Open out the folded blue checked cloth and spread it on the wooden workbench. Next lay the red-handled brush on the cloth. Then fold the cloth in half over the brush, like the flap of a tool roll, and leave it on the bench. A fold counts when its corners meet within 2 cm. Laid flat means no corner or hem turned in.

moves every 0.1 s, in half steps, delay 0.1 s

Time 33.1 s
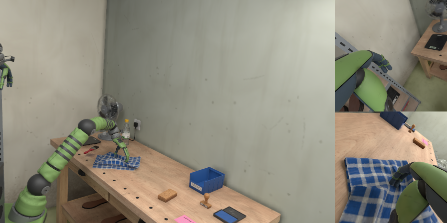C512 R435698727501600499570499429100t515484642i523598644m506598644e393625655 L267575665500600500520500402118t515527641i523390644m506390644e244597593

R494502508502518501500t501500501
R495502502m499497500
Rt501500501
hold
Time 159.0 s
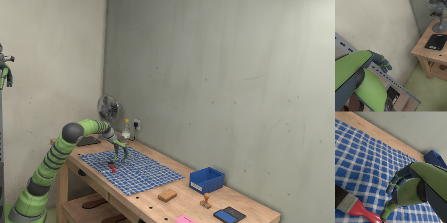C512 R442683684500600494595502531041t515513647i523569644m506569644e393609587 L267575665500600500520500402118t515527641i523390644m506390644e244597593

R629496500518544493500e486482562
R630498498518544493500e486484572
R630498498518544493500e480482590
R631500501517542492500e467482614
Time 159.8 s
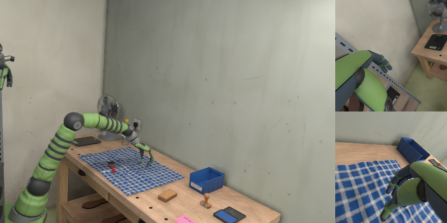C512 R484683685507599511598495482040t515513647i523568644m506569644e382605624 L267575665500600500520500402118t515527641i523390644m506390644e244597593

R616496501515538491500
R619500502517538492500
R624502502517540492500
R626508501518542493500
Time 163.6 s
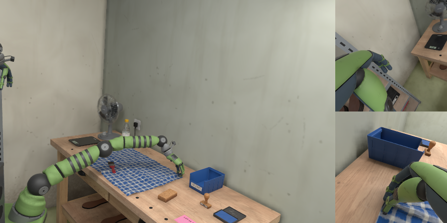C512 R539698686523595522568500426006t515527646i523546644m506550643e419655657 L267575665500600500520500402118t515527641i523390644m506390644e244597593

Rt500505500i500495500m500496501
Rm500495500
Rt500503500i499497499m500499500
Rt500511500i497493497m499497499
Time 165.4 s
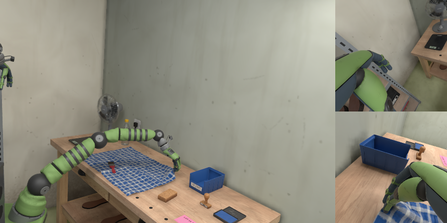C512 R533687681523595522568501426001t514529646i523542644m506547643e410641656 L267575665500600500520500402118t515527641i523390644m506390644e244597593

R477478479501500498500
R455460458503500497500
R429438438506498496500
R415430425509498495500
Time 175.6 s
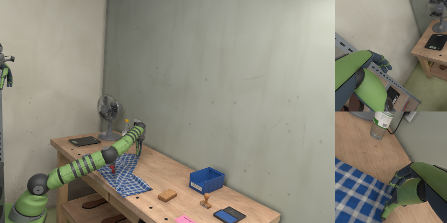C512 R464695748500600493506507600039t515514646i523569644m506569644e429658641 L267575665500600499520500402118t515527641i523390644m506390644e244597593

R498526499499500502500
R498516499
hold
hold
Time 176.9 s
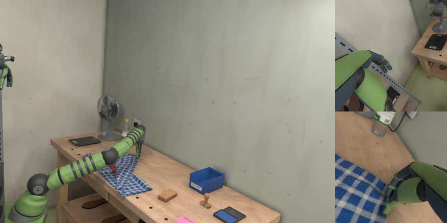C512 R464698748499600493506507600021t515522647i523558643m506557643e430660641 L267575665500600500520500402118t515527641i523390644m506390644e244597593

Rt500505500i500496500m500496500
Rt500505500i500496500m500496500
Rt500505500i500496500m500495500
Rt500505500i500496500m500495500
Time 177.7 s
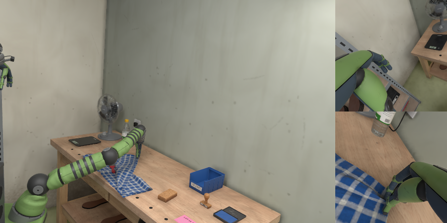C512 R464698748499600493506507600006t515525646i523547644m506546644e430660641 L267575665500600500520500402118t515527641i523390644m506390644e244597593

Ri500495500m500495500
Ri500495500m500495500
Rt501508500i499497498m500498498
Rt501516500i497493496m500496497
Rt502523499i496490494m499494496
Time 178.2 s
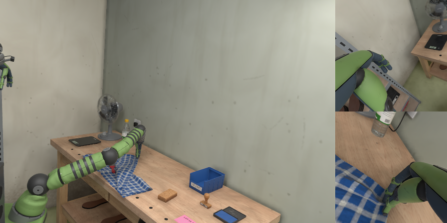C512 R464698748499600493506507600003t515525646i523543643m506543644e430660641 L267575665500600500520500402118t515527641i523390644m506390644e244597593

hold
hold
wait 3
R487482494
R474460491
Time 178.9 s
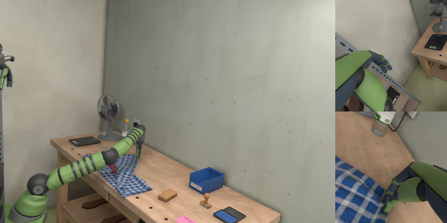C512 R464698748499600493506507600001t514526646i522543643m505543644e430660641 L267575665500600500520500402118t515527641i523390644m506390644e244597593

R460436487
R456426485
R466442487
hold
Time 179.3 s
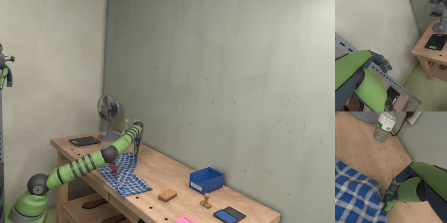C512 R458689746499600493506507600000t514528647i522544643m505542643e428653638 L267575665500600499520500402118t515527641i523390644m506390644e244597593

hold
hold
R498496499
hold
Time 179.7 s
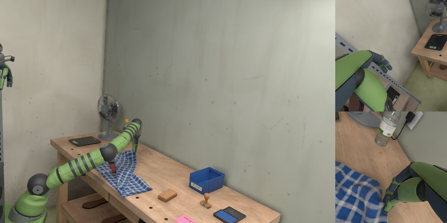C512 R457687745499600493506507600000t514528647i522544643m505542643e428653637 L267575665500600499520500402118t515527641i523390644m506390644e244597593

hold
hold
hold
R472476490505494489500
R442454483508486477500
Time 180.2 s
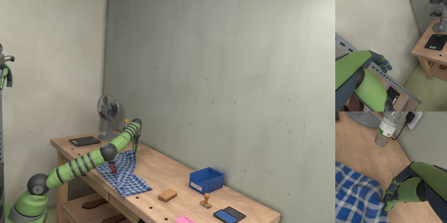C512 R457687746499600493506507600000t514528647i522544643m505542643e428652637 L267575665500600500520500402118t515527641i523390644m506390644e244597593

R413430475510478467500
R399424471513474462500
R394426468513474462500e471424422
R392434468513472460500e468430425
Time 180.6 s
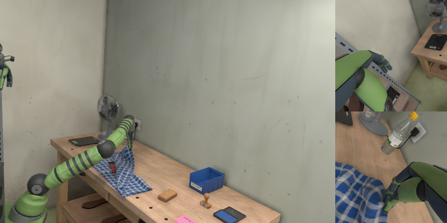C512 R445676742518598500495501600000t514528647i522544643m505542643e425639624 L267575665500600499520500402118t515527641i523390644m506390644e244597593

R392446468513472460500e466436428
R390462467513472460500e464442429
R388482466513474460500e465448432
R387502463513474462500e468458438
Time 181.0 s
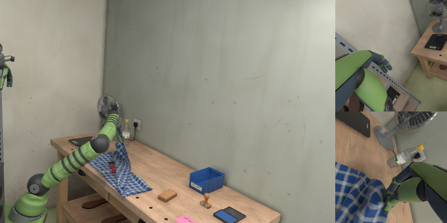C512 R429668738539591512479496598000t514528647i522544643m505542643e419629612 L267575665500600499520500402118t515527641i523390644m506390644e244597593

R387524463513472462500e473466442
R387540463513472462500e476472450
R386554461513472460500e478476460
R386562461513472460500e482482472
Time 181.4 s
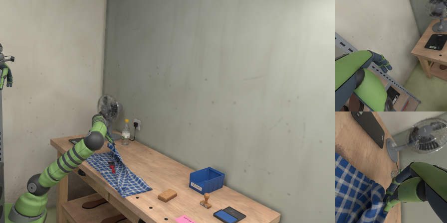C512 R411671733556579525464496593000t514528647i522544644m505542643e414624603 L267575665500600499520500402118t515527641i523390644m506390644e244597593

R386568461513472460500e484486486
R388568461513472460500e488490501
R390570462513472460500e488490517
R396568463512474464500e485486528
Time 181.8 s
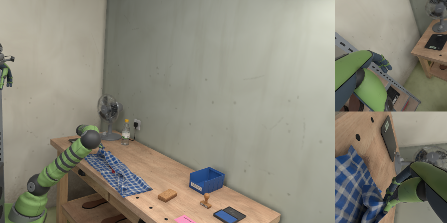C512 R394681728567562540449499586000t514528647i522544644m505542643e412621602 L267575665500600500520500402118t515527641i523390644m506390644e244597593

R416562467509482474500e482484536
R437554474
R456546481
R470540484
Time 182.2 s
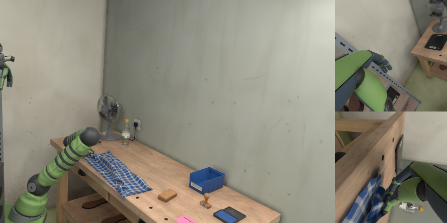C512 R381691724571550550441503581000t514528647i522544644m505542643e409619608 L267575665500600500520500402118t515527641i523390644m506390644e244597593

R481526489
R492514494
hold
R499500497
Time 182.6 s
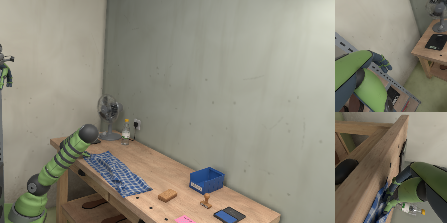C512 R378695722571550550441503581000t514528647i522544644m505542643e407617611 L267575665500600500520500402118t515527641i523390644m506390644e244597593

hold
hold
Rt502516499i498492496m500498498
Rt501504500i500504499m501508500
Rt501492500i500515500m501516500
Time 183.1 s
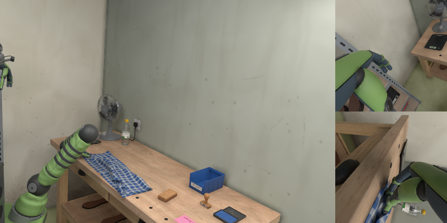C512 R378696722571550550441503581000t514530647i523545644m506545643e407617611 L267575665500600500520500402118t515527641i523390644m506390644e244597593

Rt501486500i500515500m501521501
Rt500486500i500518501m500515501
Ri500510500m500509500
Rt500498500m500503500
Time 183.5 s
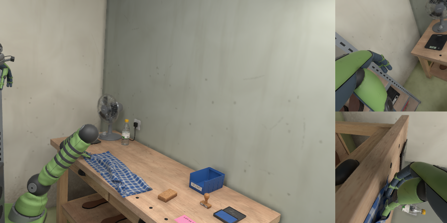C512 R378696722571550550441503581034t515516647i523565644m506565644e407617611 L267575665500600500520500402118t515527641i523390644m506390644e244597593

hold
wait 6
R490494493495500507500
R472486485486500518500
R460476478477500527500
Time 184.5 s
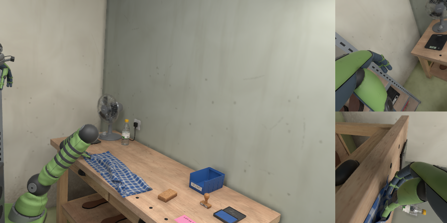C512 R376695721569554548441503581035t515516647i523566643m506566644e407618610 L267575665500600500520500402118t515527641i523390644m506390644e244597593

R456468472472500534500
R464462473472502538500
R473460477473506541500e528526475
R487458481475510541500e532530481
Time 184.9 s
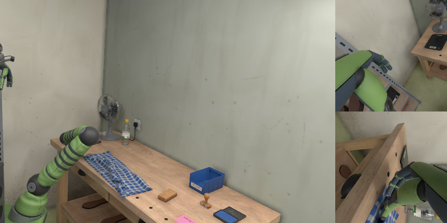C512 R370691717557573538441504581035t515516647i523566643m506566644e410620604 L267575665500600500520500402118t515527641i523390644m506390644e244597593

R494458484477512542500e534534487
R505458485478514540500e535534489
R514462489478514540500
R523464493476514540500
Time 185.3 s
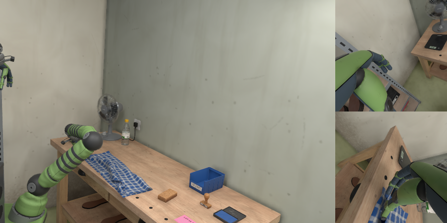C512 R369685714540588524447501585035t515516647i523566643m506566644e416626602 L267575665500600500520500402118t515527641i523390644m506390644e244597593

R530470496474516539500
R538472497475516537500
R544476500475518537500e528532510
R548478501475518537500e527534514
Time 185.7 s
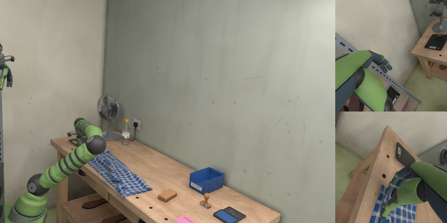C512 R374682712521597508454503589035t515516647i523566643m506566644e421631603 L267575665500600500520500402118t515527641i523390644m506390644e244597593

R549480502475518537500e525532518
R542482503478514530500
hold
R511494500494504508500
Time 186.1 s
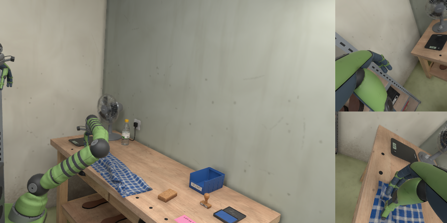C512 R380679712503600494461506592035t515516647i523566643m506566644e424635605 L267575665500600500520500402118t515527641i523390644m506390644e244597593

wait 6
R498498499
hold
hold
R500514524t500504500i500496501m500495500
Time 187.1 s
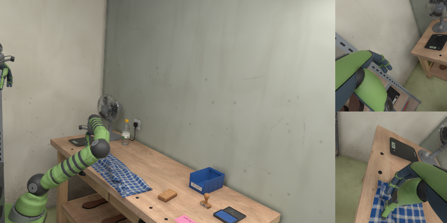C512 R381679712502600494461507592035t515516647i523566643m506566644e424635606 L267575665500600500520500402118t515527641i523390644m506390644e244597593

R503532552
R506550581t500504500i500496500m500495500e493498571
R505560592t500504500i500494500m500495500e493506584
R500564579t500504500i500494500m500495500e498512574
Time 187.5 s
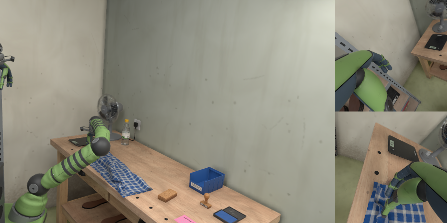C512 R382686723502600493461507592025t515520647i523561644m506560644e423635615 L267575665500600500520500402118t515527641i523390644m506390644e244597593

R494564554t500504500i500495500m500494500e499512552
R483554523t500504500i500494500m500494500e499508526
R474540499t500504500i500494500m500494500e498500510
R465524485t500504500i500494500m500494500e495492498
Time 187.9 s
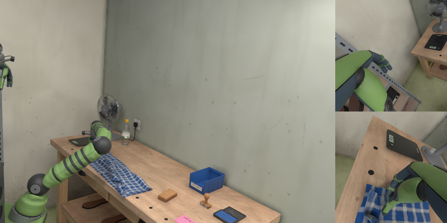C512 R380696730502600493461507592012t515525647i523553644m506552644e423636622 L267575665500600500520500402118t515527641i523390644m506390644e244597593

R460512478t500504500i500494500m500494500e491486491
R457504474t500504499i500494499m500494499e490484489
R459500475i500494499m500494499e488482488
R469500480t500504500i500495500m500495500e492488492
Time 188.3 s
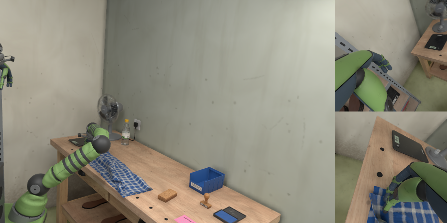C512 R373697726502600494461507592000t515530646i523545644m506545643e421634620 L267575665500600500520500402118t515527641i523390644m506390644e244597593

Rt500505499i500496500m500496500e495494496
Ri500496500
Rt500505500
Rt500505499
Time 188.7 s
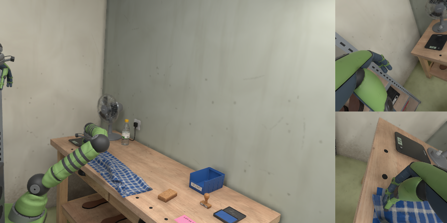C512 R371697725502600494461507592000t515533646i524542645m506542644e421633620 L267575665500600500520500402118t515527641i523390644m506390644e244597593

hold
R496500500
R489502504t500505499
R485502509
R481502513
R482502516
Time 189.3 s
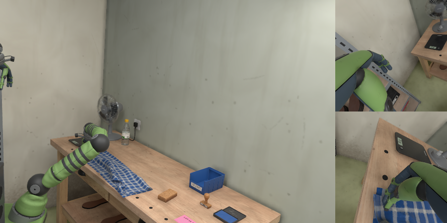C512 R370698726502600494461507592000t515533646i524542645m507543644e420632621 L267575665500600500520500402118t515527641i523390644m506390644e244597593

R481502518
R485502515
R489502510t501504500i499496498
Rt501511499i497493496m499496497
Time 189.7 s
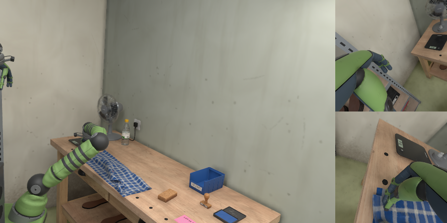C512 R367698729502600494461507592000t515533646i524542645m507543644e418632624 L267575665500600500520500402118t515527641i523390644m506390644e244597593

Rt502518498i496489494m499494496
Rt502521497i496489494m499493496
Rt502520498
hold
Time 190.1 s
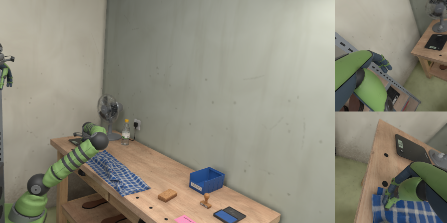C512 R367698729502600494461507592000t514535646i523541644m506542643e418631625 L267575665500600500520500402118t515527641i523390644m506390644e244597593

Rm500493497
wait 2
R507472490501496498500
R518446479500490500500t502513499i498495496m500498497e516512479
R539436461500486500500t501498501i501508500m500510499e531524459
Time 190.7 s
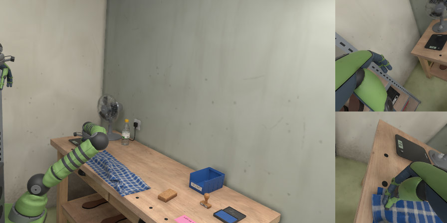C512 R368695728503600494460507591000t514535646i523541644m506542644e419632623 L267575665500600499520500402118t515527641i523390644m506390644e244597593

R553446449500486500500t501486501i502519501m500516500e540534450
R546468455t501482501i500521502
Ri499514500m500512500
Rm500507500
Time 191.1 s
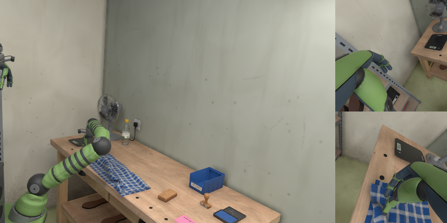C512 R376688722503600494454506589026t515520647i524563645m506559644e424636616 L267575665500600500520500402118t515527641i523390644m506390644e244597593

hold
hold
hold
R474504508504496502500
R447510520509492504500
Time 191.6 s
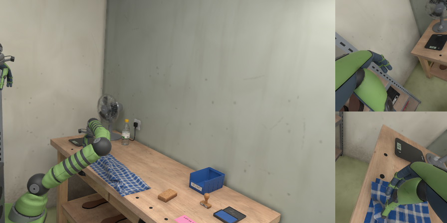C512 R375688722503600494454506589030t515518647i523563644m506563644e424636616 L267575665500600500520500402118t515527641i523390644m506390644e244597593

R419516530514488508500
R408522536517488510500e497510540
R416526531516488509500
R433532523514492508500
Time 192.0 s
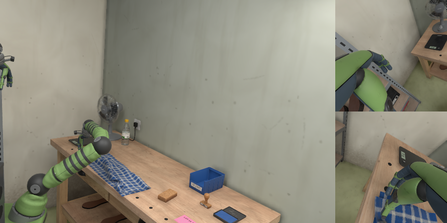C512 R361692728498600502448497585030t515518647i523563644m506563644e423637623 L267575665500600500520500402118t515527641i523390644m506390644e244597593

R461534513
R481532505
R493520501
R496510498
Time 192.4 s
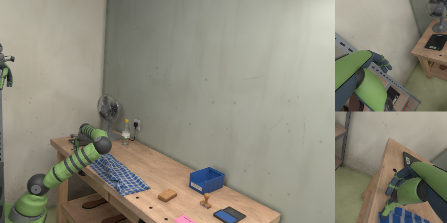C512 R357697730496600506447493584030t515518647i523563644m506563644e423638625 L267575665500600500520500402118t515527641i523390644m506390644e244597593

hold
Rt500501500
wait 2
R492500508
R485500515t501502500
R477500523
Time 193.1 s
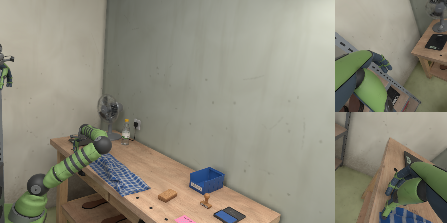C512 R356697730496600506447493584031t514517646i523563644m506563644e422637627 L267575665500600500520500402118t515527641i523390644m506390644e244597593

R476500524
R483500519
hold
hold
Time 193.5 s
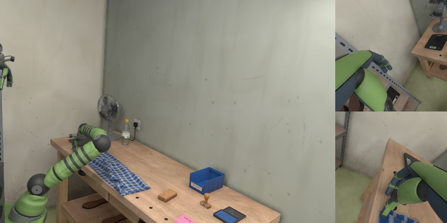C512 R353697734496600505447493584029t515519647i523563644m506563644e420636630 L267575665500600500520500402118t515527641i523390644m506390644e244597593

R498498499t500501500
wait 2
R503500503
R506500507
R508500512
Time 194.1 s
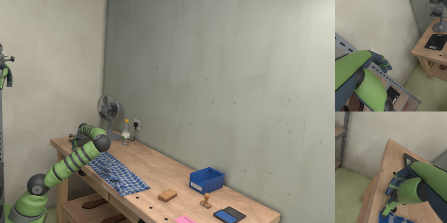C512 R353697735496600506447493584029t515519647i523563644m506563644e420637631 L267575665500600500520500402118t515527641i523390644m506390644e244597593

R510498513
Rt499500500
hold
Rt499499500
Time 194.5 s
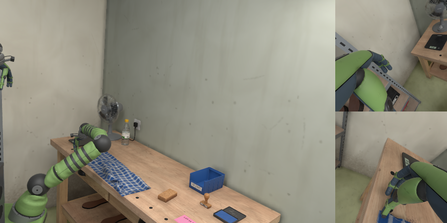C512 R354697737496600506447493584030t515519647i523563644m506563644e421638632 L267575665500600500520500402118t515527641i523390644m506390644e244597593

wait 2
R500496500
R499486497
R499458497500506500500
R503430493500514500500e480466480
R523418473498524499500e481454450
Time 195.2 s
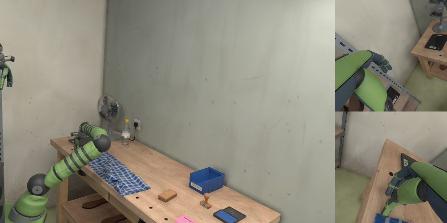C512 R355692737496600506449493586030t514518647i523563644m506563644e419635631 L267575665500600499520500402118t515527641i523390644m506390644e244597593

R549426448496532500500e488456418
R572450420496534500500e503470390
R586472405496534500500e515490378
R593488399496532500500e523510373
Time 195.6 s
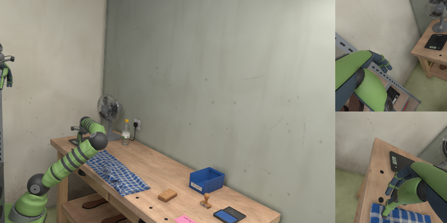C512 R365683726497600505465495594030t514518647i523563644m506563644e419630615 L267575665500600499520499402118t515527641i523390644m506390644e244597593

R596494396496532500500e525522373
R596496396496530500500e523530374
R596496396496530498500e517536376
R596496396496530498500e512540379
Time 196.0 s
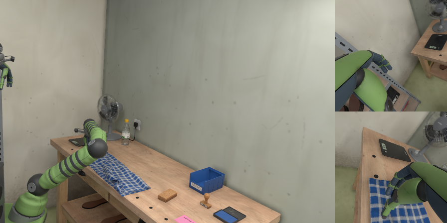C512 R381682710497600504482496598030t514518647i523563644m506563644e423634594 L267575665500600499520500402118t515527641i523390644m506390644e244597593

R596496396496532500500e506542382
R598496397496532500500e499540384
R598496397496532500500e491540387
R596496396496530500500e484540392
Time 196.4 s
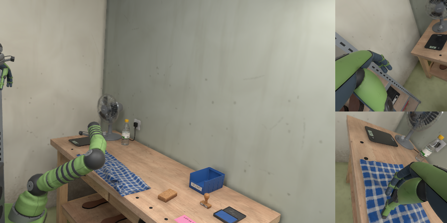C512 R397682693497600502500498600030t514518647i523563644m506563644e423641575 L267575665500600499520500402118t515527641i523390644m506390644e244597593

R596496396496530500500e478540396
R595496398496530500500e474538401
R595496398494532499500e469534407
R595496398494532499500e464532412
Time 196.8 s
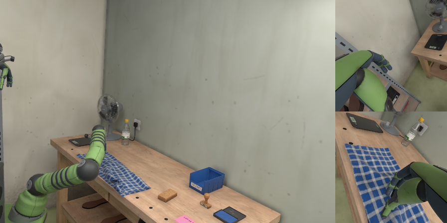C512 R413681676497600501517500598030t514518647i523563644m506563644e419648558 L267575665500600500520500402118t515527641i523390644m506390644e244597593

R596496396494532499500e462530418
R598496397496532498500e460528423
R598496397496530498500e459526429
R597498399496530500500e459522438
